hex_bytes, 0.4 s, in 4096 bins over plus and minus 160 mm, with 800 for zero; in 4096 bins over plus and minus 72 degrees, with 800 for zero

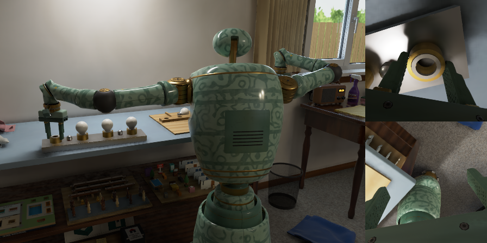R 542 351 1769, -1 100 0, 98 1 -21, 110. L -561 467 1338, -1 100 2, -99 -1 14, 49. Base. Camera 522, 0 28 96, 100 -1 0

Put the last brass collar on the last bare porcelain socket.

80080080080080080000080A80380080080080072F800800800
